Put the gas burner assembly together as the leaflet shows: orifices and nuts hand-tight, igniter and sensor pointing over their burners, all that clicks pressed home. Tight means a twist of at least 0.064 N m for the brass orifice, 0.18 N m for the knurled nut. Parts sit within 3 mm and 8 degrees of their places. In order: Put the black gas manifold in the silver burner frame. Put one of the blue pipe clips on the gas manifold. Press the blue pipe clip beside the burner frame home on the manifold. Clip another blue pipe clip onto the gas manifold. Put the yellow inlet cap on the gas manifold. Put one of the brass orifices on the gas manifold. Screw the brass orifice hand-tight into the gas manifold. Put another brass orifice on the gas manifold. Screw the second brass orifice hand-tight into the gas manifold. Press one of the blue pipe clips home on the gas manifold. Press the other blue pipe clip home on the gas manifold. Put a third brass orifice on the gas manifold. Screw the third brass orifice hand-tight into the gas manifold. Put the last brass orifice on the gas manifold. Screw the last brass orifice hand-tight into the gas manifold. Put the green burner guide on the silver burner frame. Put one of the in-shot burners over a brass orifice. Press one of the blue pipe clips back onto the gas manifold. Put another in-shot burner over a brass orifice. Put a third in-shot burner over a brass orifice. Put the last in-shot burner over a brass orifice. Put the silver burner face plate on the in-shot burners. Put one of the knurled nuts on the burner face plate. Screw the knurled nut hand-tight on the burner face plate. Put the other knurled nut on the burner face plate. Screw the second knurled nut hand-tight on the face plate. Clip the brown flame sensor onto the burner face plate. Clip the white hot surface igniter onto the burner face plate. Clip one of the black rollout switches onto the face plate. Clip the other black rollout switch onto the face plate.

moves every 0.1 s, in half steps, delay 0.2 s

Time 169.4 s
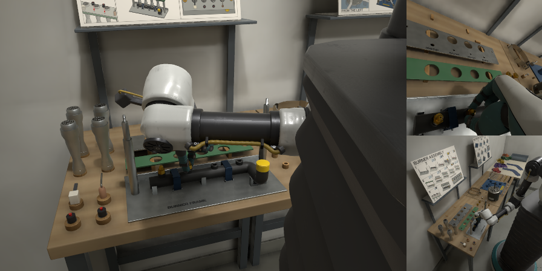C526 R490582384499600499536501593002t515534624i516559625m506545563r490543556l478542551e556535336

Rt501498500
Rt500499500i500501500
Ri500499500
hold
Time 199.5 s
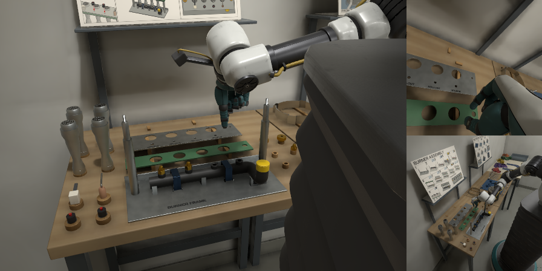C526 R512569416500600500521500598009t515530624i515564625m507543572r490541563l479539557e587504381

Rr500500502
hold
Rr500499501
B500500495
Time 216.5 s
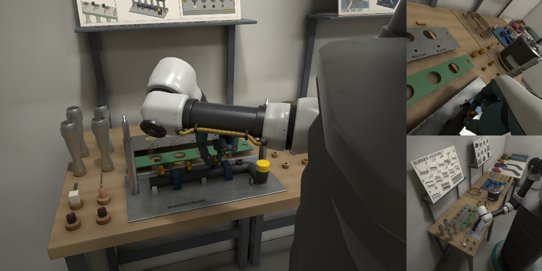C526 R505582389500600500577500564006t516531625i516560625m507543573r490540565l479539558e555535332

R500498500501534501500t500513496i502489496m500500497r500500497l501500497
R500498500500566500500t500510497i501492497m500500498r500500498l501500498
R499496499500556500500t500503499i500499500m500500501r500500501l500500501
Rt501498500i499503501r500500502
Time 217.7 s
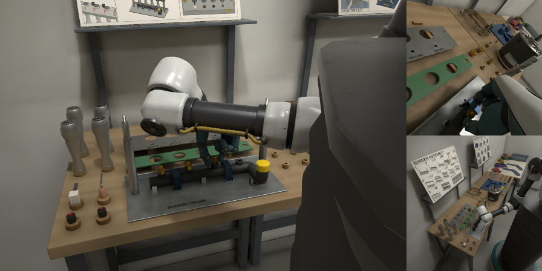C526 R505582389500600500582500558008t516530625i516562625m506544574r490540566l478539559e553534334

R501496499501460499500t500503500i500498500
R499496499500508500500t501506498i501495498m500500499
R500498500500556500500t500510497i501492497m500500497r500500498l501500498
R497498500500566500500t500508498i501494498m500500498
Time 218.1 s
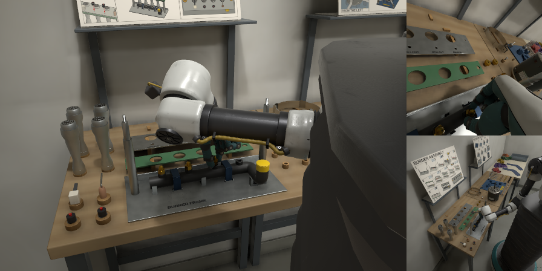C526 R505582388501600500560500580005t515532625i516560626m506544574r490540566l478539559e560535329

R500496500501540499500t500503499i500499499r500500499l500500499
R500496500500492500500t501498500i499503500m500500502r500500501l500500501
R501496499500446500500t501497500i499505501r500500502l500500502
R500496497500436500500t501504499i500499500
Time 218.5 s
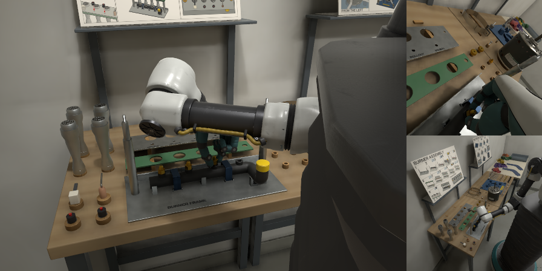C526 R505582389501600500582500558003t514533624i516559624m506544572r490540564l479539558e553534333

R501496496500460500500t501509498i501493498m500500498r500501499l500500499
R500498497501508501500t501513497i502489497m500500497r500500497l501500497
R500498500500554500500m500500497
R500498500501564499500t500505499i500497499m500500499r500500499l501500500
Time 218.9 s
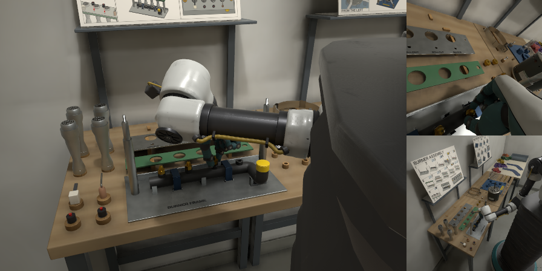C526 R505582388500600499560500580003t516533624i516559624m506544573r490540565l479539558e560535330

R500496500t500499500i499501500m500500502r500500502l500500502
R500496497500492500500t502498500i500502500
R500496497499446501500i500502500
R501498496500436500500t501505499i500499500m500500501l500500501
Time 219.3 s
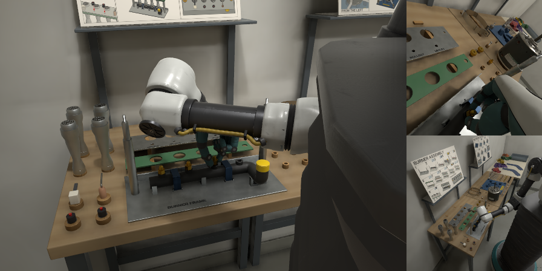C526 R505582389501600500581499558004t514532624i516559624m506544572r491540564l479539558e553534333

R501498499500460500500t500509498i500494499m500500499r500501499l500500499
R499498499500508500500t500513497i501491498m500500497r500500497l500500497
R500498500500554500500l501500497
R500498500501564499500t500505499i501496499m500500499r500500499l501500500
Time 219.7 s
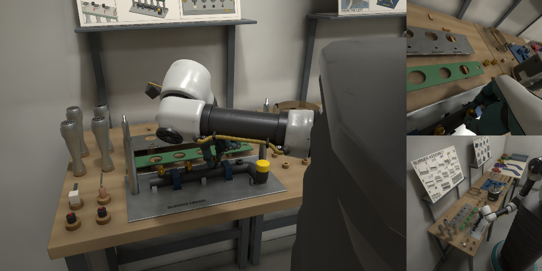C526 R505582388500600499560500580003t516533624i516559625m506544573r491540564l479539558e560535330

R500496500501540499500t501499500i500501500m500500502r500500502l500500502
R501496499500492500500t502498500i500503500
R500496497499446501500
R501498496500434500500t500505499i500498500m500500501r499500501l500500501
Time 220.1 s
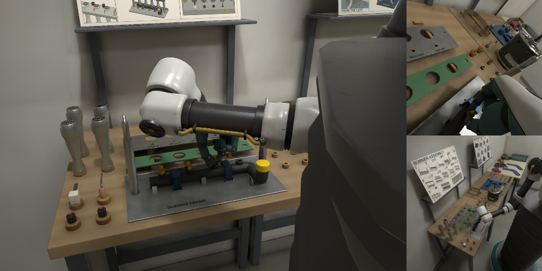C526 R505582389501600500582500558004t515532624i516559625m507544572r491540564l479539558e553534333

Rt500510498i501493499m500499499r499500499l500500499
R499498499501508501500t500513496i501490497m500500497r500500497l501500497
R500498500500556500500m500500497
R500498500500564500500t500506499i501496499m500500499r500500499l501500500
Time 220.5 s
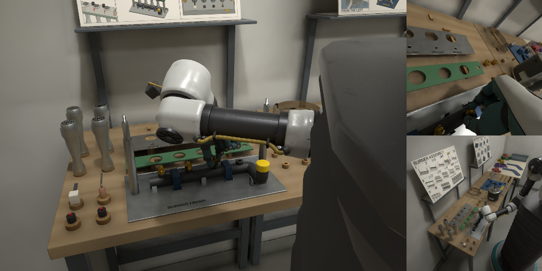C526 R505582388500600500560500580003t516533624i516559625m507544572r490540564l479539558e560535330

R500496500501540499500t501499500i500501500m500500502r500500502l500500502
R500496497500492500500t502497500i500503500
R500496497500446500500
R500496497500436500500t500505499i500498500m500500502r500500502l500500502
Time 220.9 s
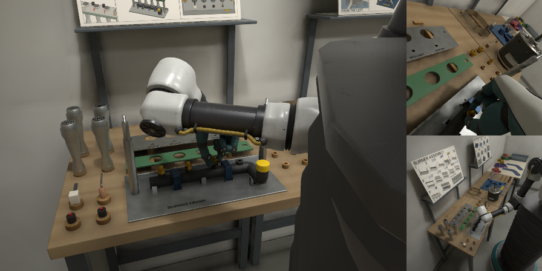C526 R505582389500600500582500558004t515532624i516559625m507544572r490540564l479539557e553534333

R501498499500460500500t500510498i501493499m500500499r500501500l500501500
R499498499500508500500t500514497i501490497m500500497r500500497l501500497
R499498499500554500500l501500497
R499498499501564499500t500506499i501496499m500499500r500500499l501500500
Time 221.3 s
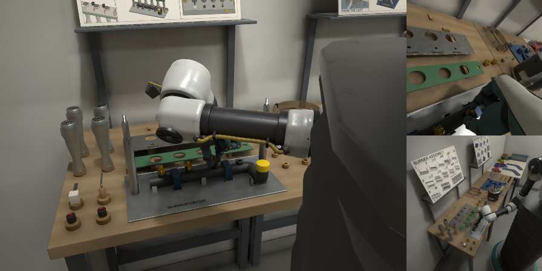C526 R505582388500600499560500580003t516533624i516559625m507544572r490540565l479540558e560535330

R500496500501538499500t501499500i500501500m500500502r500500502l500500502
R501496499500492500500t502497500i500503500
R501498499500446500500r500500502
R501498496500436500500t500506499i500498500m499500502l500500501
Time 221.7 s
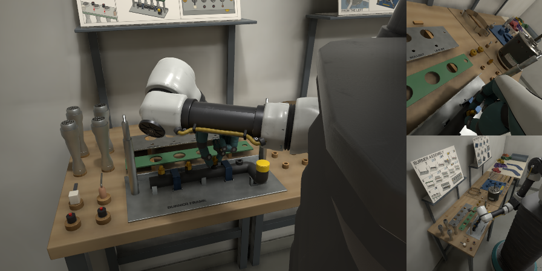C526 R505582389500600500582500558004t515533625i516560625m507544572r491540564l479539558e553534333

R500498497500460500500t499511498i500493499m500499499r499501499l500500499
R499496499500506500500t500514496i501489497m500500497r500500497l500500497
R500498500500554500500m500500497r500500497
R500498500500564500500t500506498i501496498m499500500r500500499l501500500
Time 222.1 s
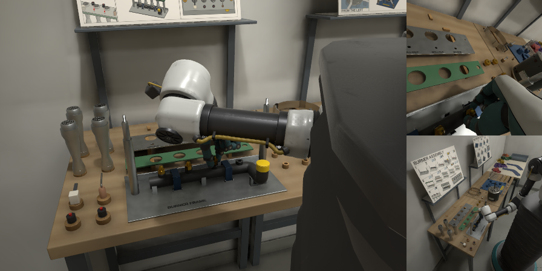C526 R505582388500600500560500580002t516534625i516559625m506543572r490541564l479539558e560535330

R500496500501540499500t501499500i500501500m500500502r500500502l500500502
R501496499500492500500t502497500i500503500
R500496497500444500500i499504500
R501496496500434500500t500505499i500499500m500500502r500500502l500500502
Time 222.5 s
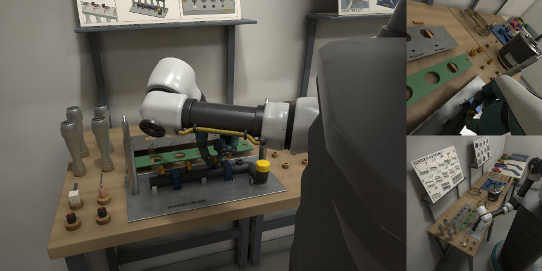C526 R505582389501600500582500557004t515532624i516559625m506544572r490540563l479539557e553534333

Rt499510498i500494499m500500499r500500499l501500500
R499498499501508501500t500514496i502490497m500500497r500500497l501501497
R500500500500554500500i501491497l501500497
R500498500500564500500t500506499i501496499m500499500r499500500l501500500
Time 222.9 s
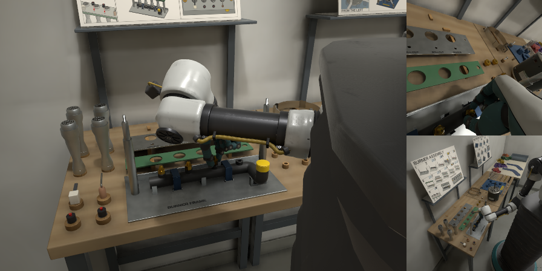C526 R505582388500600500560500580004t517533624i516560625m506544573r490540565l479539559e560535330

R500496500t501499500i500501500m500500502r500500502l500500502
R500496500500494500500t502497500i500503500l500500502
R501496499500446500500
R501496496500436500500t500505499i500499500m500500502r500500502l500500502
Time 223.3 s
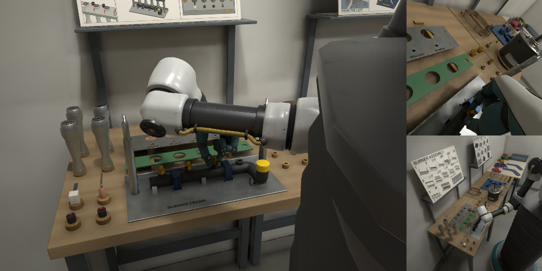C526 R505582389500600500581500558004t515532624i516559624m507544572r490540564l479540557e554534333

R501498496t499510498i500494499m500500499r499500500l500500499
R499498499500508500500t500514497i501490498m500500497r500500497l500500497
R499498499501554499500r500500497l501500497
R500498500501564499500t500506499i501496499m500499500r500500499l501500500
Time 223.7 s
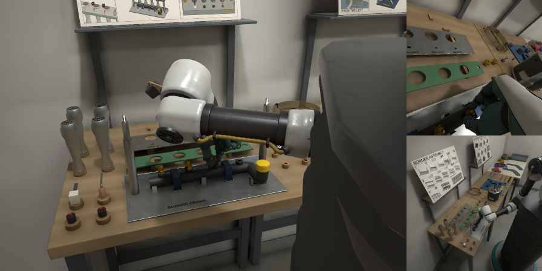C526 R505582388500600500560500580003t517533624i516559624m507544572r490540564l479539558e560535330

Rt501499500i500501500m500500502r500500502l500500502
R501498499500492500500t502498500i500502500
R500498497499446501500r500500502
R500496497500436500500t500506499i500498500m500500502r500500502l500500502
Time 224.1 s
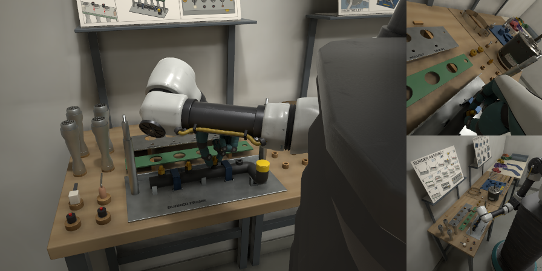C526 R505582389501600500582500558003t515533625i516559625m507543571r490540563l479539557e553534333

R500496497500460500500t499511497i500494498m500500499r500501499l501500500
R500498497500508500500t499514496i501490497m500500497r500500497l501500497
R500498500500554500500l501500497
R500496500501564499500t500506499i501496499m500499500r500500499l500501500
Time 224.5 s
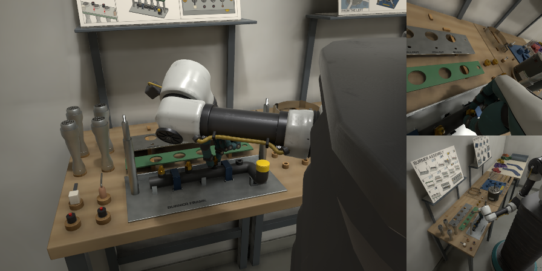C526 R505582388500600499560500580003t517534624i516559625m507544572r490540564l479539558e560535330

R500496500501540499500t501499500i500501500m500500502r500500502l500500502
R501496499500512500500t502497500i499503500
Ri499503500r500500502
Rm500500501l500500501
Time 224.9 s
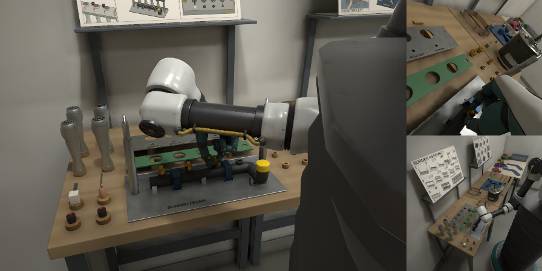C526 R505582389501600500582500557004t515532625i516559625m507544572r490540564l479540558e553534333

Ri500500501
Ri500499500
R499496499500494500500i500499500
R499496499500462500500
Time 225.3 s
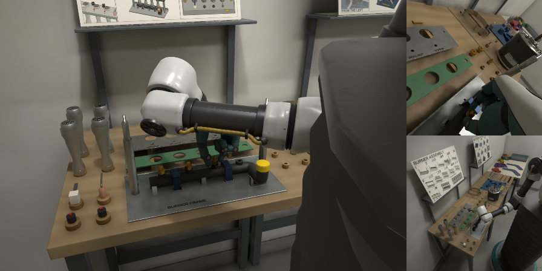C526 R505582389500600500582500558007t516531625i515562625m507544573r490540565l479539559e553534333

R500498497500434500500t498504500i500498501m499500501r500500501l500500501
R501498496500446500500t499505499i500498500l500499500
R500498497501482501500t499503500i500498500
R499498499501534501500t499504499i500496499
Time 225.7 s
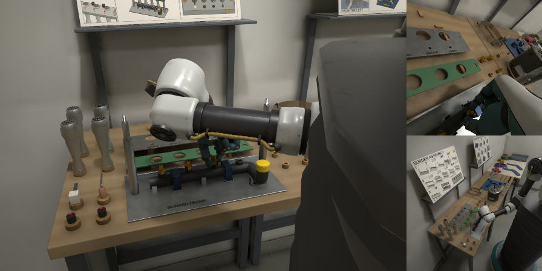C526 R505582389500600499563500578005t516532625i515560626m506544573r490540566l479539559e558535331

R500498497501566499500t500505499i501496499m500500499r500500499
R499496499500556497500t500501500i500499500
R500496500499518499500t501498500i500502500m500500501r500500501
R501496499500466500500t501496500i499504500m500500501r500500501
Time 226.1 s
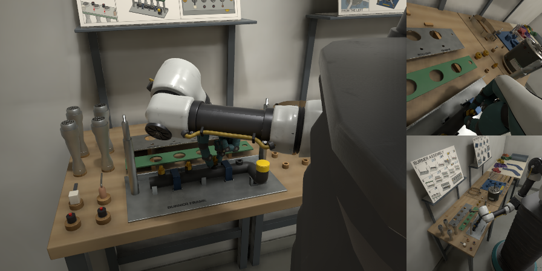C526 R505582388500600500579500561003t515533625i516559625m506544573r490540565l479539559e556535332

R501496499500434500500t500503500i500499500l500501501
R501498496500444500500t499506499i500495499
R500498497501480501500t500510498i501491498m500499498r500500498l500501499
R500500497501534501500t500513496i502489496m500500497r500500497l501500497
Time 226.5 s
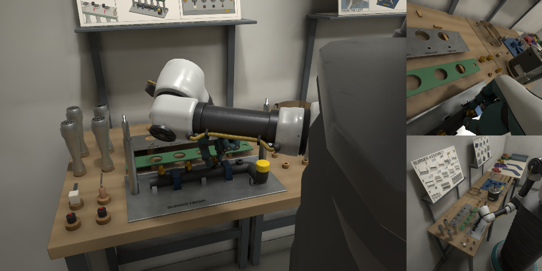C526 R505582389501600499564500577005t516532625i516560626m506544574r490540566l478539559e558535331

R499498499500566500500t500509498i501493498m500500498r500500498l501500498
R499496499499556499500t500502499i500498499m500500501r500500501l500500501
R499496499500518497500t501498500i499502500m500500502r500500502
R501496499500466500500t502496500i500504500r500500502
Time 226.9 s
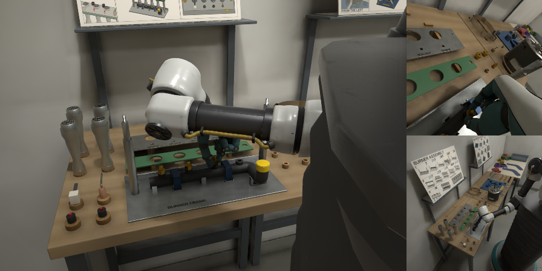C526 R505582388500600500575500566002t515534625i516558625m506544572r491540564l479539557e556535332

R500496497500434500500t500503500i500499500
R503496497500444500500t500508498i501494498m500499499r499500499l501500499
R500498497501482501500t500510498i501492498m500500497r500500497l501500497
R500500500501534501500t500510497i501491497m500500497r500500497
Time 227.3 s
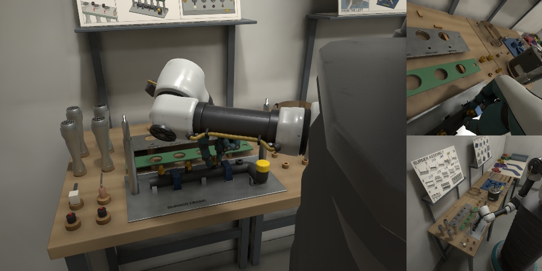C526 R505582388501600499563500577005t516532625i516560625m506544574r491540566l478540559e558535331

R499498499500566500500t500508498i501494498m500500498l500500499
R499496499501556499500t500502500i500498500m500499501r500500501l500500501
R499496499501518499500t502498500i500502500m500500502r500500502l500500502
R501498499500466500500t502497500i500503500m500500502
